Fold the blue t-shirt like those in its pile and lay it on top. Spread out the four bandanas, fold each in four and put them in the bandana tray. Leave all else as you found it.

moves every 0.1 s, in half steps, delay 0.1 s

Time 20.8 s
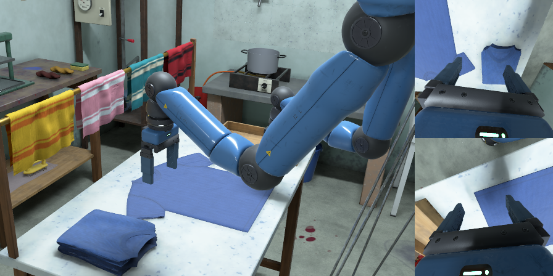C523 R565669596500600500450500414094e617619536 L477640514500600500450500414094e535606465

hold
E510491
E532470
E557448
E568438
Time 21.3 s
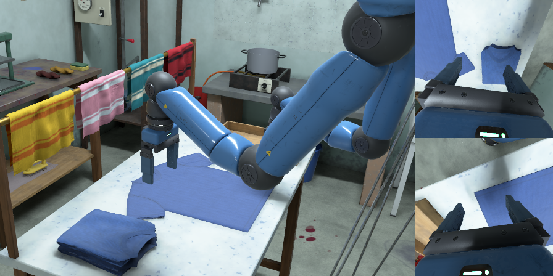C523 R565669596500600500450500414094e617619536 L477640514500600500450500414094e535606465

E556448
hold
hold
hold
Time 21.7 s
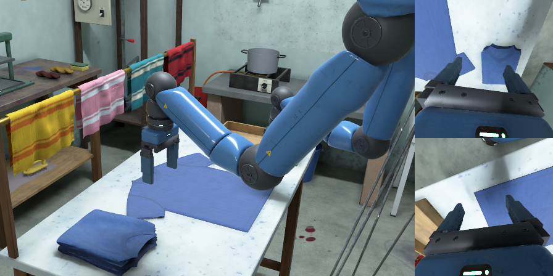C523 R565669596500600500450500414094e617619536 L477640514500600500450500414094e535606465

hold
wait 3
B500500497
B501500490
B502501480
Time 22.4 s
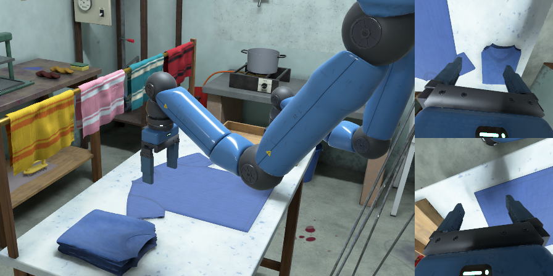C523 R565669596500600500449500414094e617619536 L477640515500600500449500414094e535606465

B503501469
B503501459
B504502450
B505503442
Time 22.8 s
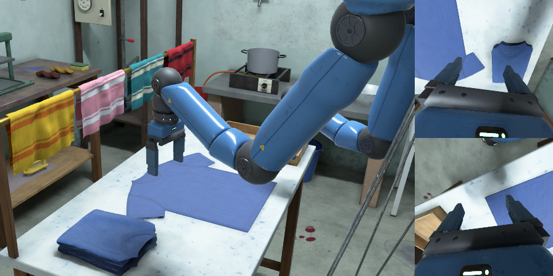C523 R575669601500600500442500419094e622619536 L481640527500600500442500419094e533606473

B506502435
B506502430
B506502426
B507503424
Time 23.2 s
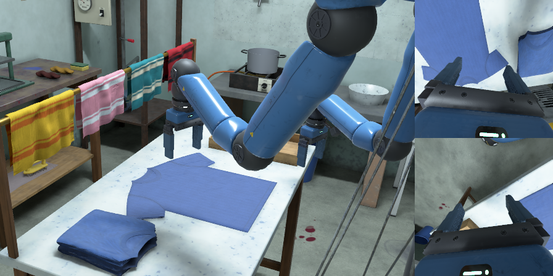C523 R599669606500600500427500432094e632619534 L492640553500600500427500432094e533606489

B507503424
B506502425
B506502427
B506502432
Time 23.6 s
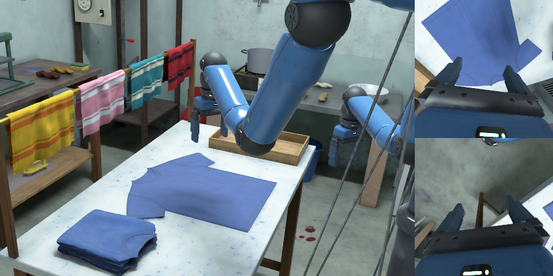C523 R629669607500600500413500451094e644619529 L512640581500600500413500451094e536606509

B505502436
B505502444
B504502453
B503501462
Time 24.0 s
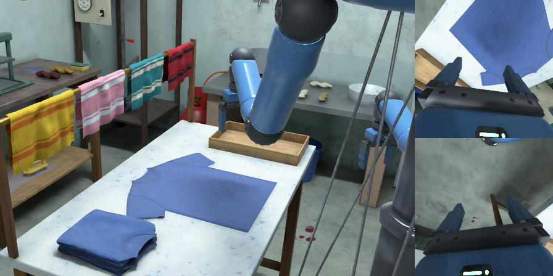C523 R653669602500600500405500469094e652619523 L533640599500600500405500469094e543606524

B502501471
B502501483
B501501493
hold
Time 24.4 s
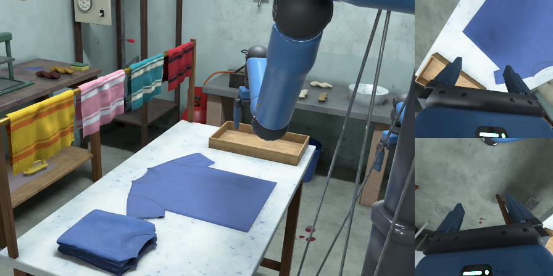C523 R664669598500600500402500478094e655619519 L544640607500600500402500478094e547606531

hold
hold
hold
hold
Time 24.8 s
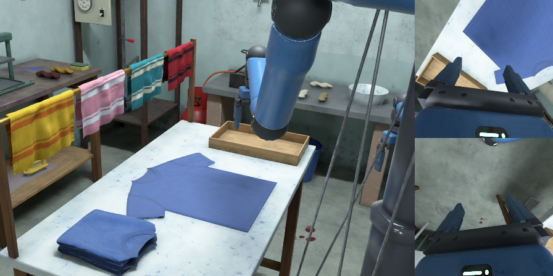C523 R663669598500600500402500478094e655619519 L544640607500600500402500478094e547606531

E509501
E533504
E565507
E594510
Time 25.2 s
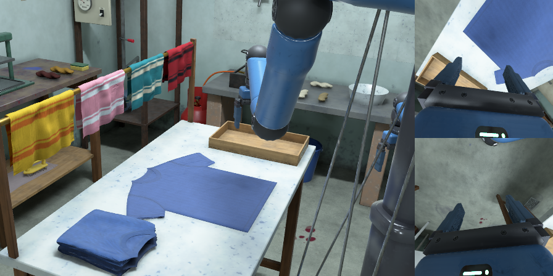C523 R664669598500600500402500478094e655619519 L544640607500600500402500478094e547606531

E609512
E605511
E582509
E549505
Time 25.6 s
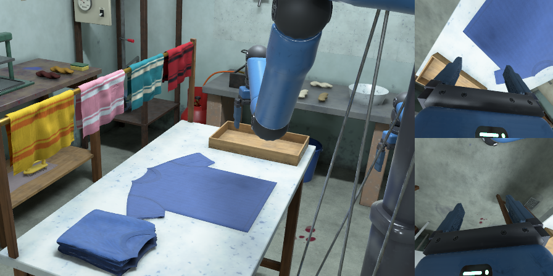C523 R664669598500600500402500478094e655619519 L544640607500600500402500478094e547606531

hold
hold
hold
hold
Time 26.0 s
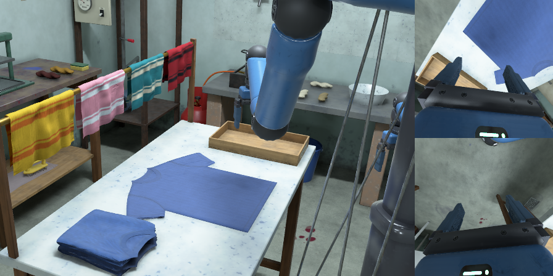C523 R664669598500600500402500478094e655619519 L544640607500600500402500478094e547606531

hold
hold
R490496500500502500500 L495500504500502500500
R477492500500504500496 L491500508503504500496
R463488499503506500500 L486498512506506499500
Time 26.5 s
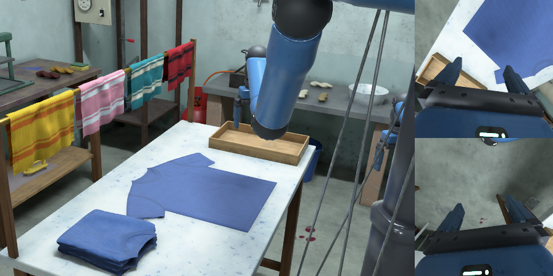C523 R662669598500600500402500479094e655619519 L543640607500600500402500479094e547606531

R452486501503508500492 L481498515506508499492
R440482502502510501500 L474498520507510500500
R433478502502512501497 L472498524508510499496
R432480500503512500500 L472498524508510499500
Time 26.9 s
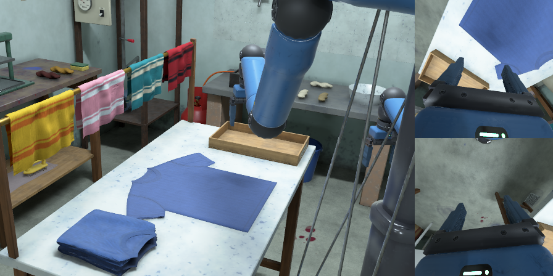C523 R650665599500600502401500486083e654619519 L538640611501600505401501486083e545606532

R430480502503510500496 L472498524508512499496
R430480502502510501500 L473498525508512499500
R432480500502512501496 L472498524509512502496
R432478503504512501500 L473498525510512500500
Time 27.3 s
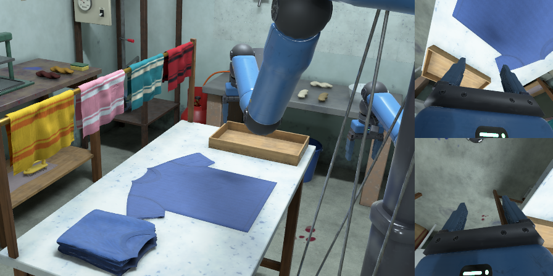C523 R635661599501600504400501495075e651619520 L532640617502599511400503495075e542604534

R432478503504512501496 L472498524508512499496
R432480500502512501500 L473500522508512499500
R432480500502512501497 L473498525508510499497
R430478502503512500500 L472498524508510499500
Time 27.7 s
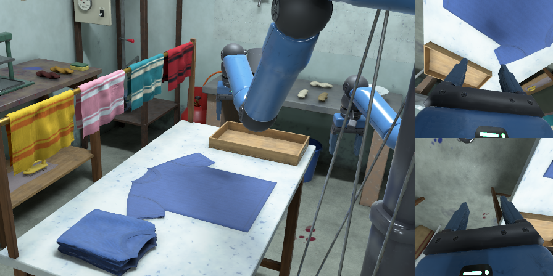C523 R619656599502600506400501505068e648618523 L526640622504598518400504504068e539603536

R430478502503512500496 L472498524510512500496
R432480500502512501500 L472500524510512500500
R430480502502512501496 L473498525508512499496
R430478502503510500500 L472498524507512500500
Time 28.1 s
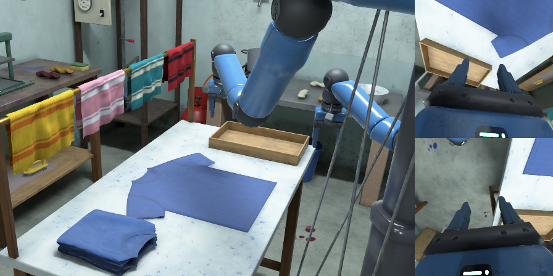C523 R602651600503600508401501515060e640616530 L519639629507597524401504515060e534600539

R430478502504510501496 L473498522509512502497
R432480500503512502500 L472498524510510500500
R432478500502512501497 L472498524508510499496
R432478500503512500500 L474498523508512499500
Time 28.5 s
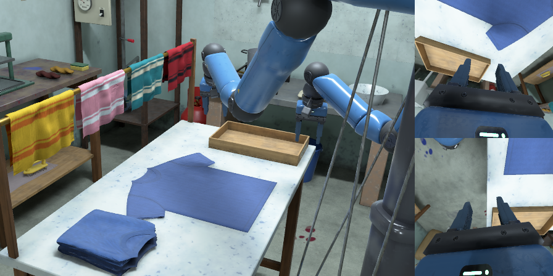C523 R586646600503599510403501524053e632612535 L513639634510595530403502524053e531597541

R430478502503512500496 L472498524508512499496
R432480503503512500500 L472498524508512499500
R433480502502510501497 L473496525508510499497
R439480501503510502500 L477498520507510500500
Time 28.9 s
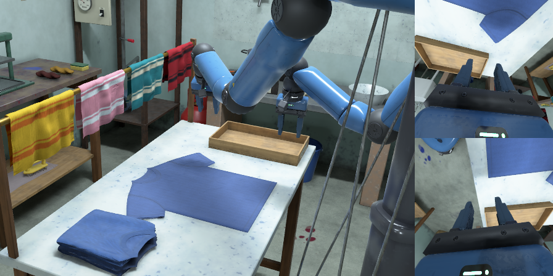C523 R571642601505599512405501533046e622607540 L506639639513593534405502532046e526592545

R447482500504508501500 L479498517507508500500
R460488499502506501500 L485498513506506499500
R473490499500504500500 L488498509504504501500
R487494500500502500500
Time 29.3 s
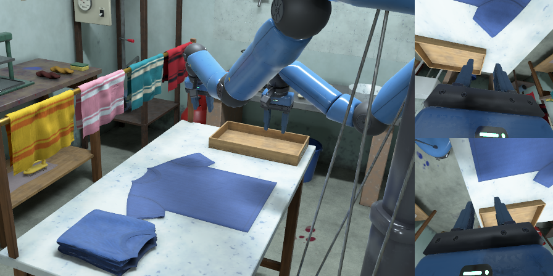C523 R562639601505599513407500537046e616604541 L503639642515592537407500537046e524590546

hold
L502498501
hold
hold
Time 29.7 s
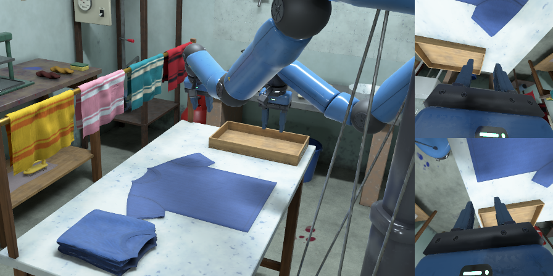C523 R561639601505599513407500538046e615603542 L503639643515591538407500537046e524590546

hold
R500502500 L501502498
R500512500e500514500 L501512498e500512500
R500526500e500528500 L500526500e499526502
R500538500e500538500 L500538500e499536502
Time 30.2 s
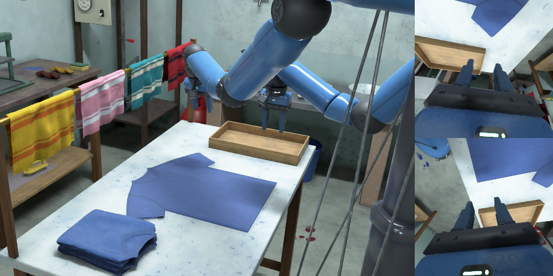C523 R561640601505599513407500538046e615604542 L503640643515591538407500537046e524591546

R500546500e501542498 L500546500e500538500
R500548500e502542497 L500548500e500540500
R500542500e501542498 L500542500e500538500
R501538498e501540498 L500538500e499538502
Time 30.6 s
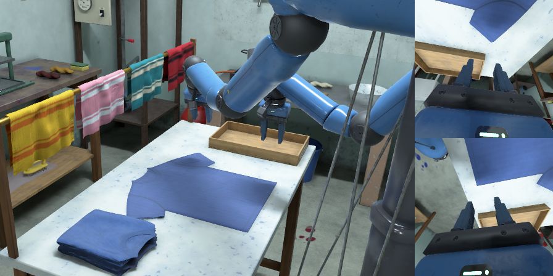C523 R561651601505599513407500538046e615615542 L503651643515591538407500537046e524601546

R501538498e501540498 L501536498e500538500
R501534498e500538500 L501534498e500538500
R500534500e500538500 L500536500e499538502
R500538500e500540500 L500540500e499538502
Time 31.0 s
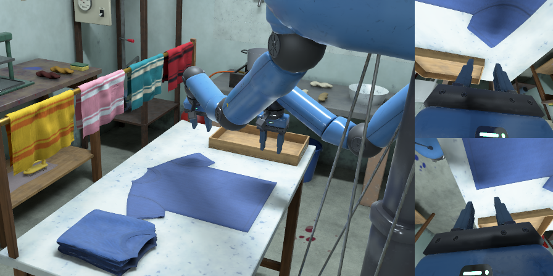C523 R561659601505599513407500538046e615622542 L503659643515591538407500537046e524608546

R500538500e500540500 L500538500e499540502
R500538500e500540500 L500536500e500540500
R500540500e500540500 L500538500e500540500
R501538498e500540500 L501536498e499540502
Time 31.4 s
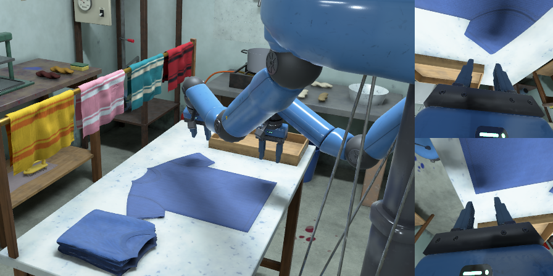C523 R561667601505599513407500538046e615630542 L503667643515591538407500537046e524617546

R501528498e499538502 L501528498e499538502
R500514500e499526502 L500514500e499526502
hold
hold
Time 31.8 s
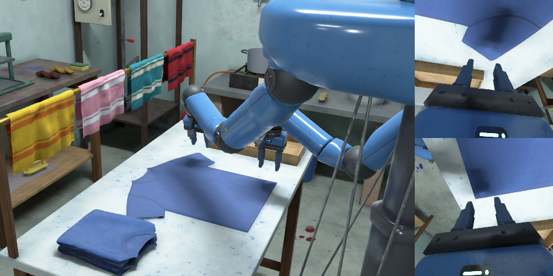C523 R561674601505599513407500538046e615638542 L503674643515591538407500537046e524625546

hold
hold
R500506500497500500500 L500506500
R499512502495500504500 L500510503
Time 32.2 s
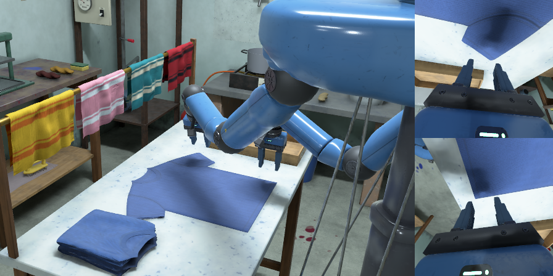C523 R561674601505599513407500538046e615638542 L503673643515591538407500537046e524625547

R499516502492500504500 L502514504497502500500
R500522503489500504500 L504520505496502502500
R499528504488500506500 L504524508496500502500
R500532503489500504500 L502528507
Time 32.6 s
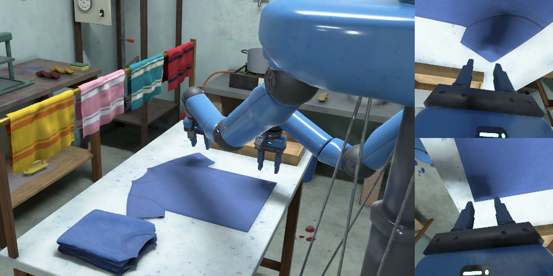C523 R561677601503600507407500538046e615638544 L503677644515592536408500538046e524623548

R500532503492500504500 L501530506
R500532500 L500530503
R498530499499500502500 L502528501
R500526497 L502524501
